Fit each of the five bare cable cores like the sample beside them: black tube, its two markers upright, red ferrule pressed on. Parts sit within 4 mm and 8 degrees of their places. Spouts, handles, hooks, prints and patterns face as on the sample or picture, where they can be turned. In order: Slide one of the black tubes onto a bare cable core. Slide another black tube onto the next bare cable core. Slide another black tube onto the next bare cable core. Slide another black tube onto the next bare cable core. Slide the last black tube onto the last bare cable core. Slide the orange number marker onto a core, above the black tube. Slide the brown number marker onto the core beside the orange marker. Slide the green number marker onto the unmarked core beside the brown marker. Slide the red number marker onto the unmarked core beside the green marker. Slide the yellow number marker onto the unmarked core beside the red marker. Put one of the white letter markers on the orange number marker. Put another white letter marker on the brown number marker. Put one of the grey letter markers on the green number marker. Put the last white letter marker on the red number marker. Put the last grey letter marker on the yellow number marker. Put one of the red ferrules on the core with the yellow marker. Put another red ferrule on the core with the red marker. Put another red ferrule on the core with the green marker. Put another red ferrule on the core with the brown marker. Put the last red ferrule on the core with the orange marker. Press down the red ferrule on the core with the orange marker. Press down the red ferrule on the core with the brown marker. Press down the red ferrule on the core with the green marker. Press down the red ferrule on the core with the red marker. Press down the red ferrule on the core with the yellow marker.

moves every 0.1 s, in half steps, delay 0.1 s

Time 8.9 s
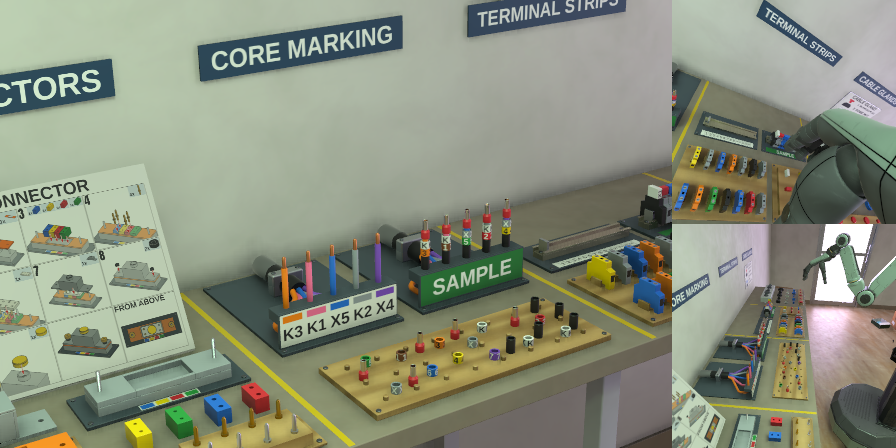C522 R646611658500600500488500599115t519487648i527625649m505626650r484626645e664625581

hold
B501500503
B505500510
B509500520
B514500530
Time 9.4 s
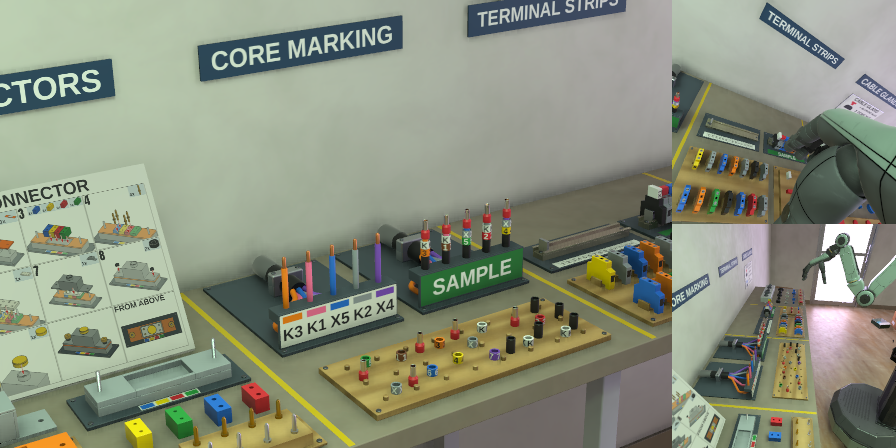C522 R643611658500600500486500599115t519487648i527625649m505626650r484626645e663625581

R497502502 B518501539
B522501547
B525501553
R498500501 B527501557
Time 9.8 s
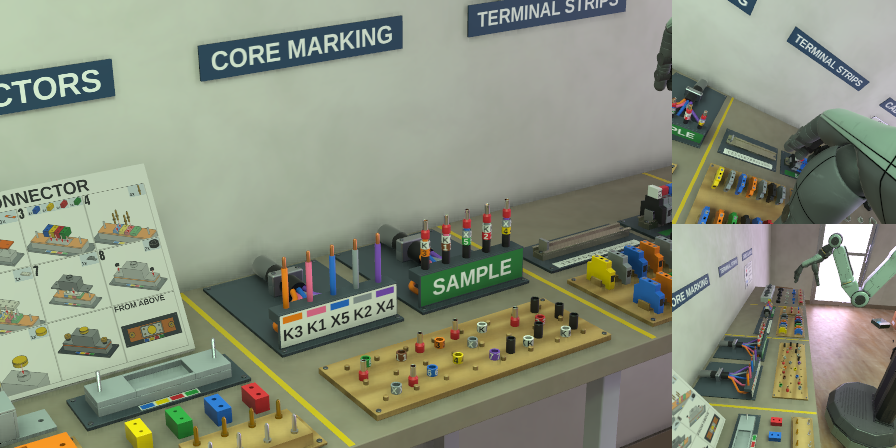C522 R623611662500600500473500596115t519487648i527625649m505626650r484626645e654625587

B528502561
R498500501 B529502563
R497500499 B529502562
B529502560
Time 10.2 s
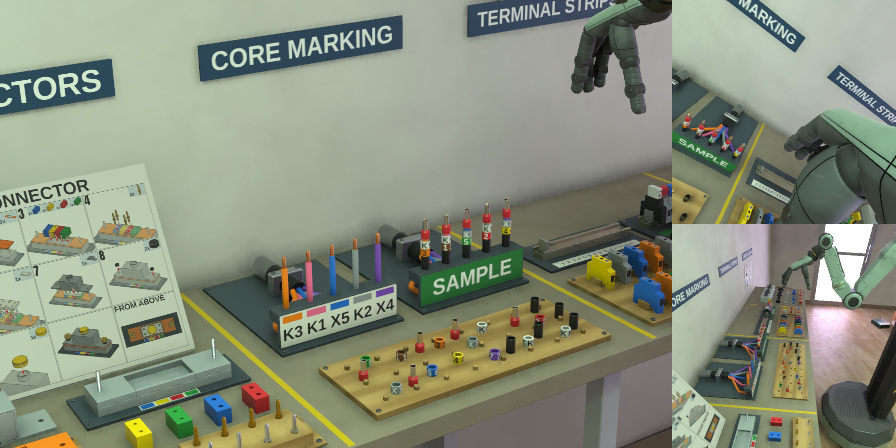C522 R593611661500600500455500589115t519487648i527625649m505626650r484626645e638625594

B527502558
B525501553
B522501547
B519501541
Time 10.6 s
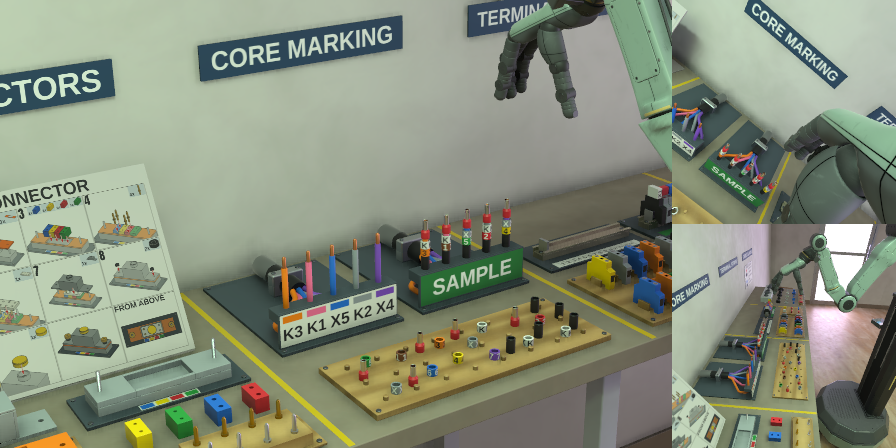C522 R566612657500600500441500581115t519487648i527625649m505626650r484626645e622625598

R502498500 B515501532
B511501522
B506500513
R504500500
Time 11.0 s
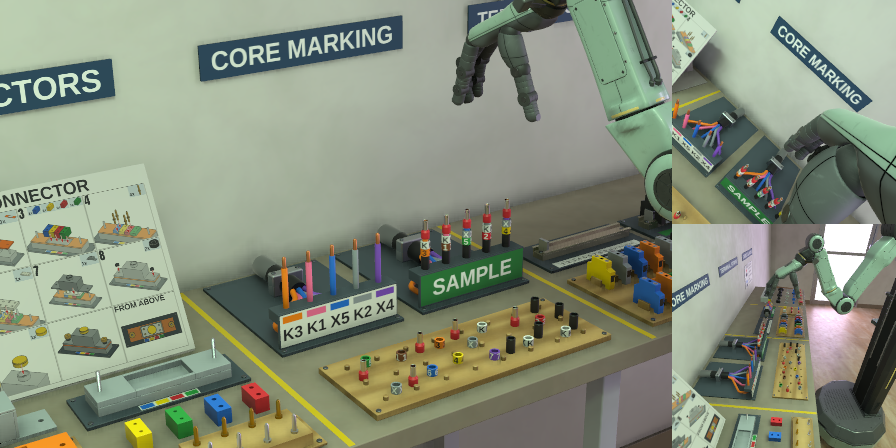C522 R553612652500600500434500575115t519487648i527625649m505626650r484626645e612624599

hold
R504498500
hold
hold
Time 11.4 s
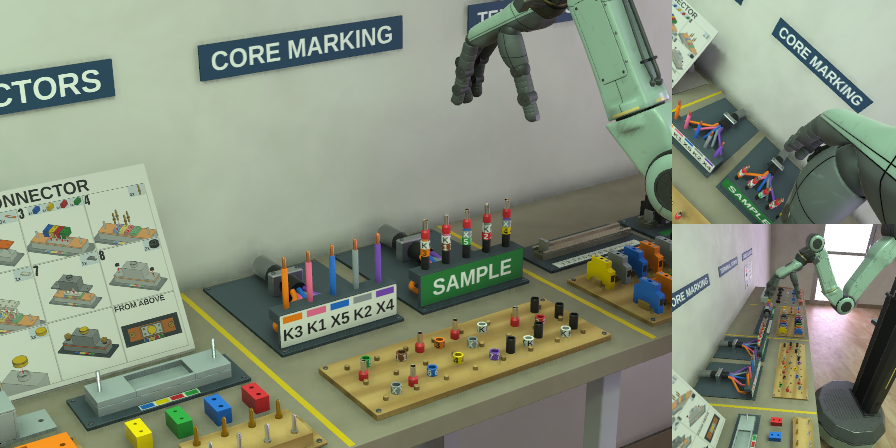C522 R553611652500600500433500575115t519487648i527625649m505626650r484626645e612625599

hold
hold
hold
E495500
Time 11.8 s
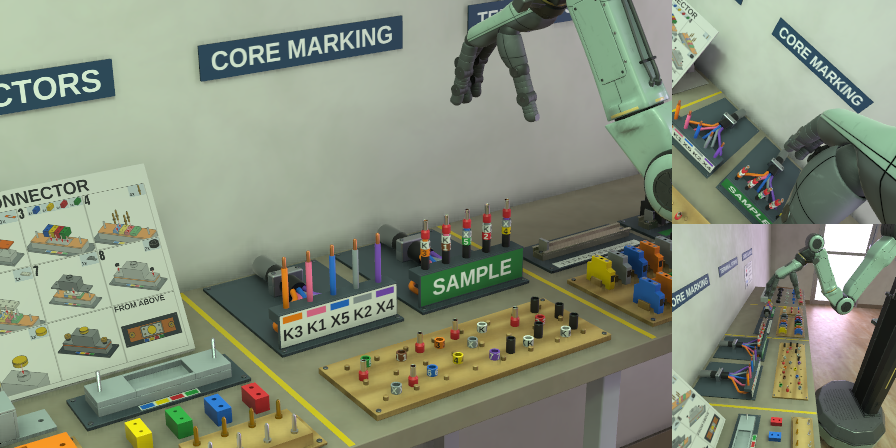C522 R553611652500600500433500575115t519487648i527625649m505626650r484626645e612625599

E473500
E442501
E413501
E398501
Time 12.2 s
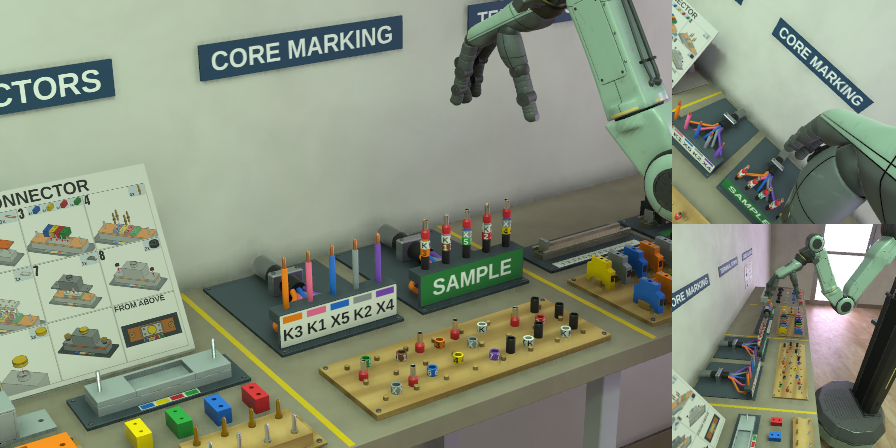C522 R553611652500600500433500575115t519487648i527625649m505626650r484626645e612625599

E403501
E428501
hold
hold
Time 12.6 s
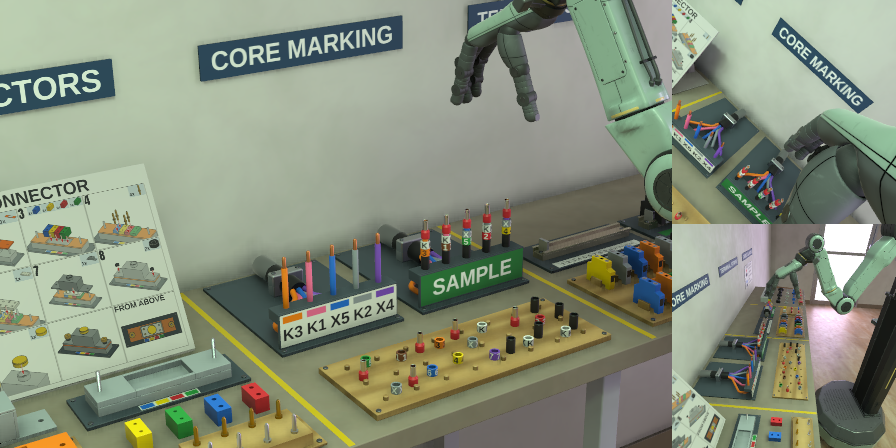C522 R553611652500600500433500575115t519487648i527625649m505626650r484626645e612625599

hold
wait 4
Rm500499500
Ri498500500m500482499r500490501
Ri495500500m500452485r500456495
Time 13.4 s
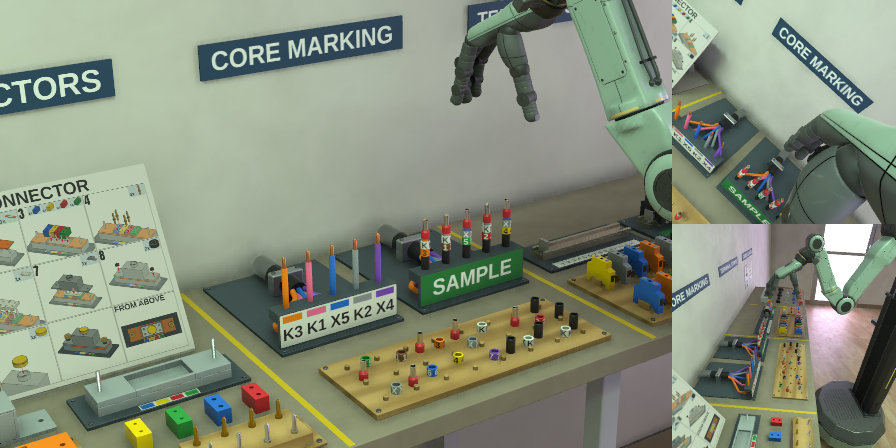C522 R553611652500600500433500575115t519487648i527625649m505626650r484626645e612625599

Ri493500499m502435458r502427464
Rm503448444r503437441
Rm503475457r503468446
Rr501493471
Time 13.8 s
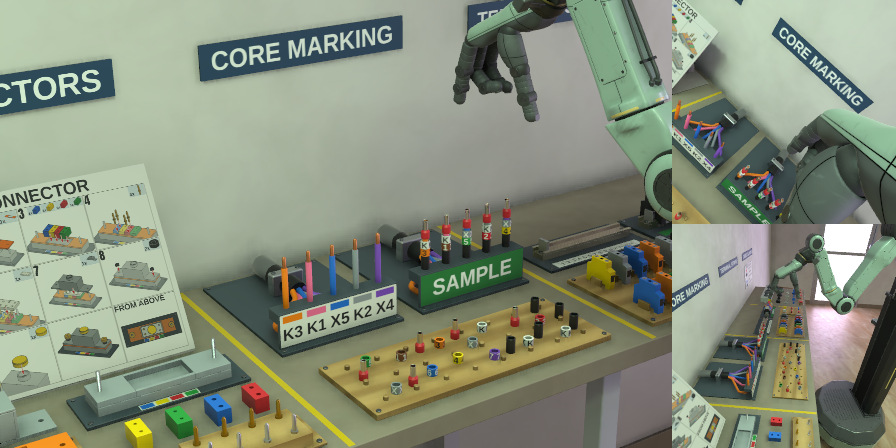C522 R553611652500600500433500575085t519487648i521625648m507559611r485554613e612625599

Rm500499494r500498491
Rr500501494
R501502494t500503501i500490502
R501502487t500507501i500487502r500501497
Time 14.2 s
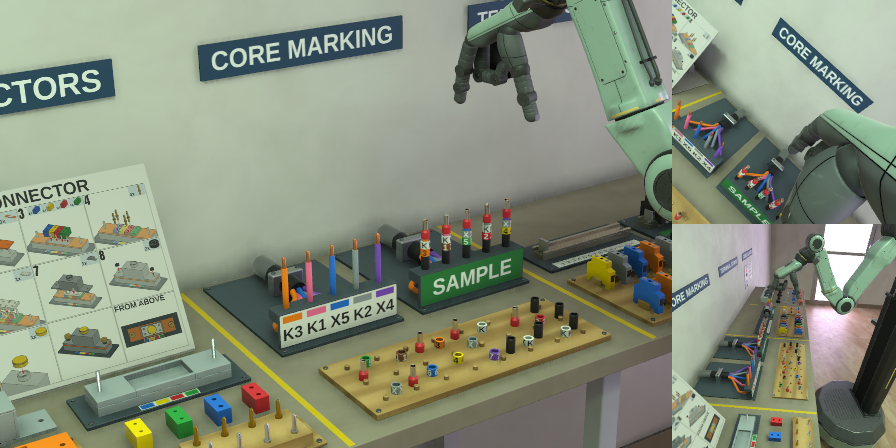C522 R553611652500600500433500575083t520487647i520625648m508552590r486547583e612625599

R506508475t500510501i500485501
R510520460498500501500t500511500i500488500
R511540450497498502500t500510500i500489500
R512562448498498504500t500510500i500490500
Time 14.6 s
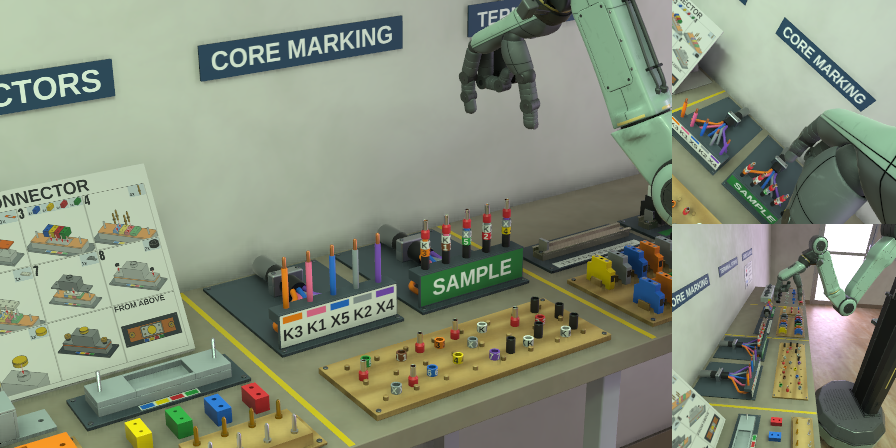C522 R554614647500600500433500575064t520497649i520608650m508552590r486548580e614627594

R511578450496498505500t500510500i500489500
R510588456494498506500t500511500i500489500
R510592463496498505500t500511500i500489500
R509594469496498505500t500511500i500489500
